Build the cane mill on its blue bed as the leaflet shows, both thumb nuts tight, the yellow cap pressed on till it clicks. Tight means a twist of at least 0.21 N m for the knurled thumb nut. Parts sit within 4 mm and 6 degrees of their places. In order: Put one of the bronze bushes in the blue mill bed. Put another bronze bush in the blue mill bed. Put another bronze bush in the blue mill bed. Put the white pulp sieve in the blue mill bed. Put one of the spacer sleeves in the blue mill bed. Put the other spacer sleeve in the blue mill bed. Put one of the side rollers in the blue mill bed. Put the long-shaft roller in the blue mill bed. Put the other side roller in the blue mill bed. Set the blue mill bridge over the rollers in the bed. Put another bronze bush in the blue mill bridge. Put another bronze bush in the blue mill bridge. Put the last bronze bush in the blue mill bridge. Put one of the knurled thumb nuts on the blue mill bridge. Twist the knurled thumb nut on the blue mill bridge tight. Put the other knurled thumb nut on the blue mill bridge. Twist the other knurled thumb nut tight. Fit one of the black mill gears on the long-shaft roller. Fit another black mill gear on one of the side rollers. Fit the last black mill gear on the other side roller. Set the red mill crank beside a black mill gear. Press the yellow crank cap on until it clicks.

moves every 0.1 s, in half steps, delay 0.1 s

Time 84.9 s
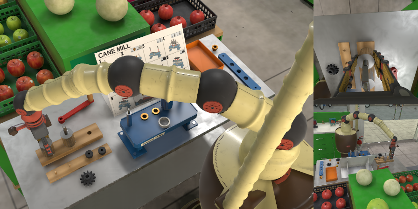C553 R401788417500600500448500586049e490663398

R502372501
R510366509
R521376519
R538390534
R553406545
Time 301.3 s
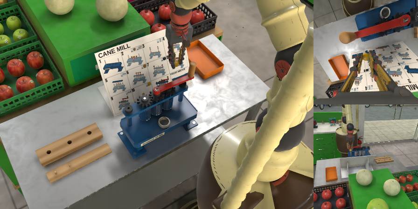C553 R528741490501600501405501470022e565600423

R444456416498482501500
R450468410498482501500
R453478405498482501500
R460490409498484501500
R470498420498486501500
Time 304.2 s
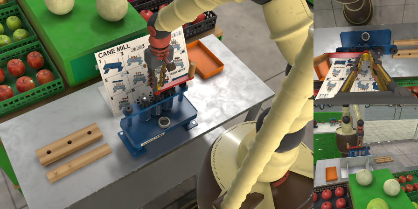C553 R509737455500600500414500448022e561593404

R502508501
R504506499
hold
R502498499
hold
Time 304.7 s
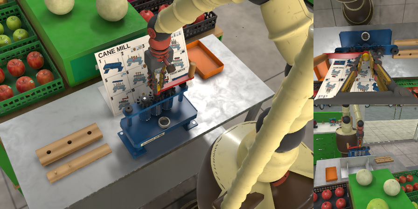C553 R509739455500600500414500448022e560594405

hold
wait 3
R504502499
R504508499
R504510499
R504514499
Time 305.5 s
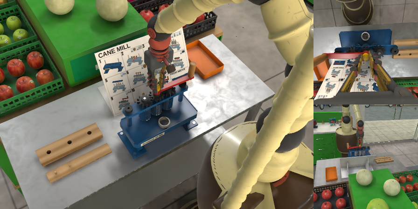C553 R509739455500600500414500448022e560594405

hold
hold
R504504499
R504498499
R504492499
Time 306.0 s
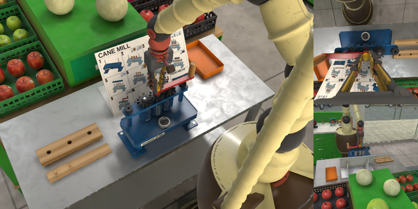C553 R509739456500600500414500448022e560594405

R503490497
R503488497
hold
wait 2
R502490501
R502492501500500500518
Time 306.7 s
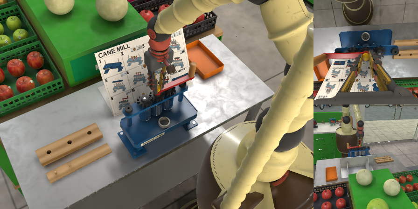C553 R509739455500600500414500448022e560594404

hold
hold
hold
hold
hold
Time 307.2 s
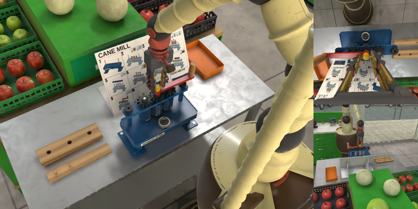C553 R509739455500600500414501448039e560594404

R502494499
R504468499
R506440493499500502511
R517426478
R530428457498500499523
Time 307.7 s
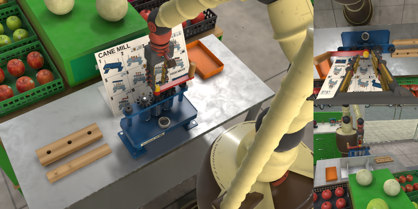C553 R509733455500600500414500448040e564591401

R540444437
R548464424501500498529
R551474421
R548476423498500499518
R542482437
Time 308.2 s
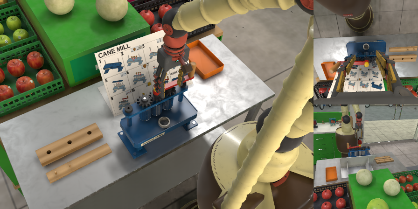C553 R521719436500600501414501448075e580584384

R530486455
R518492476
hold
hold
hold
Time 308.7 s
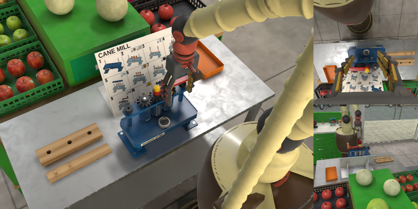C553 R526717428500600500414500448080e589583377

hold
hold
hold
hold
hold
hold
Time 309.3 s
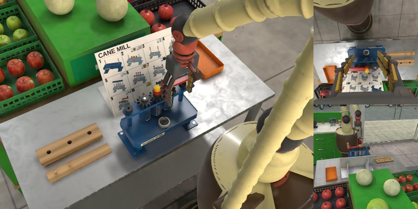C553 R526717428500600500414500448080e588583377

hold
hold
hold
hold
hold
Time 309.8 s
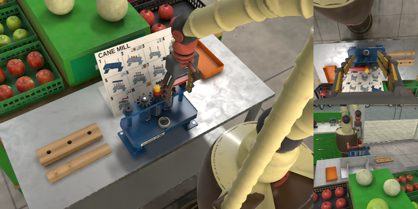C553 R526717428500600500414500448080e588583377

hold
hold
hold
hold
hold
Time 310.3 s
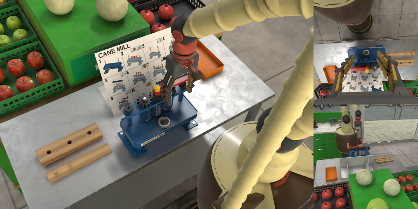C553 R526717428500600500414500448080e588583377

done
